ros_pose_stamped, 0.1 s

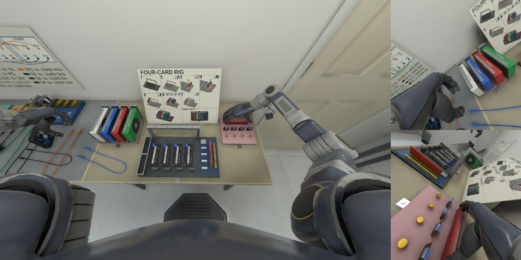R 550 -241 32, 0 0 -100, 5 100 0, 96, tips 15 -33 110, 21 122 114, 4 119 118, -12 122 112, -29 117 92. L 391 531 208, 0 0 -100, -100 0 0, 37, tips 15 -21 124, 24 -73 125, 7 -73 125, -10 -40 66, -22 -39 60. Base. Head 0 57. Camera 103 1 646, 54 0 -84, 0 -100 0
right_pose: {position: {x: 0.5495, y: -0.2415, z: 0.0319}, orientation: {x: 0.025, y: 1.000, z: -0.001, w: 0.001}}
right_gripper: {position: 0.0960}
right_thumb: {thumb_x: 0.0149, thumb_y: -0.0327, thumb_z: 0.1101}
right_index: {index_x: 0.0207, index_y: 0.1218, index_z: 0.1142}
right_middle: {middle_x: 0.0039, middle_y: 0.1190, middle_z: 0.1182}
right_ring: {ring_x: -0.0124, ring_y: 0.1218, ring_z: 0.1121}
right_little: {little_x: -0.0285, little_y: 0.1171, little_z: 0.0921}
left_pose: {position: {x: 0.3907, y: 0.5311, z: 0.2078}, orientation: {x: 0.708, y: -0.706, z: -0.002, w: 0.000}}
left_gripper: {position: 0.0367}
left_thumb: {thumb_x: 0.0147, thumb_y: -0.0212, thumb_z: 0.1244}
left_index: {index_x: 0.0239, index_y: -0.0728, index_z: 0.1253}
left_middle: {middle_x: 0.0066, middle_y: -0.0730, middle_z: 0.1252}
left_ring: {ring_x: -0.0099, ring_y: -0.0398, ring_z: 0.0658}
left_little: {little_x: -0.0216, little_y: -0.0388, little_z: 0.0598}
base: {forward: 0.0000, left: 0.0000, turn_left: 0.000}
head: {pan: -0.001, tilt: 0.999}

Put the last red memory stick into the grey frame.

right_pose: {position: {x: 0.5495, y: -0.2417, z: 0.0316}, orientation: {x: 0.025, y: 1.000, z: 0.000, w: 0.001}}
right_thumb: {thumb_x: 0.0149, thumb_y: -0.0257, thumb_z: 0.1141}
right_index: {index_x: 0.0207, index_y: 0.1178, index_z: 0.1162}
right_middle: {middle_x: 0.0039, middle_y: 0.1170, middle_z: 0.1172}
right_ring: {ring_x: -0.0124, ring_y: 0.1147, ring_z: 0.1171}
right_little: {little_x: -0.0285, little_y: 0.1121, little_z: 0.0961}
left_pose: {position: {x: 0.3908, y: 0.5312, z: 0.2077}, orientation: {x: 0.708, y: -0.706, z: -0.002, w: 0.000}}
left_gripper: {position: 0.0368}
left_thumb: {thumb_x: 0.0149, thumb_y: -0.0211, thumb_z: 0.1244}
left_index: {index_x: 0.0239, index_y: -0.0729, index_z: 0.1253}
left_middle: {middle_x: 0.0065, middle_y: -0.0731, middle_z: 0.1252}
left_ring: {ring_x: -0.0099, ring_y: -0.0398, ring_z: 0.0657}
left_little: {little_x: -0.0213, little_y: -0.0387, little_z: 0.0598}
base: {forward: 0.0000, left: 0.0001, turn_left: 0.000}
head: {pan: -0.003, tilt: 0.998}
